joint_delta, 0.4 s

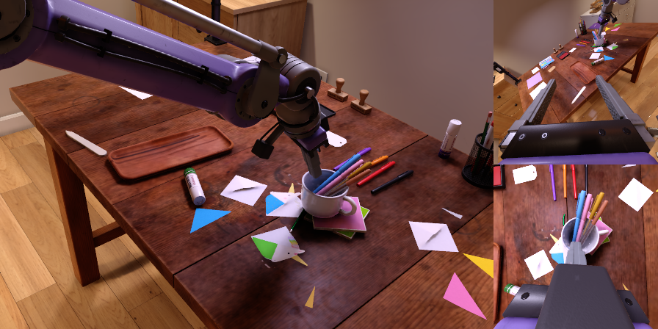R joints 45 35 113 9 57 7, 455 -668 112, 34 -30 -89, -79 -60 -10, 0. L joints 5 12 104 69 77 71, 511 4 322, 25 -89 -38, -96 -16 -25, 80. Torso joints 270. Camera -256 -573 621, 81 4 -58, 9 -99 6

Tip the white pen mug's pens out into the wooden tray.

R496491502481499543520
